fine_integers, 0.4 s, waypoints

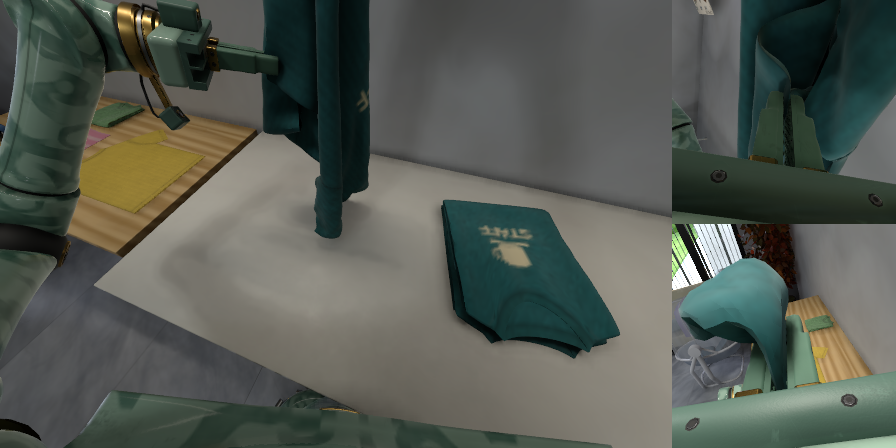R 574 86 708, 37 93 -6, 93 -37 0, 6. L 521 129 384, 28 -94 -20, 96 29 2, 4. Base. Camera 166 7 487, 62 5 -78, 8 -100 0
57373,8558,70836,-15329,-10378,-14419,632,52096,12859,38366,11232,14830,-8978,387,0,0,0

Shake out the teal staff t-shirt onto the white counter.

57115,6183,70632,-15362,-10420,-14360,520,52244,17063,41288,12407,15491,-6806,31,0,1,0
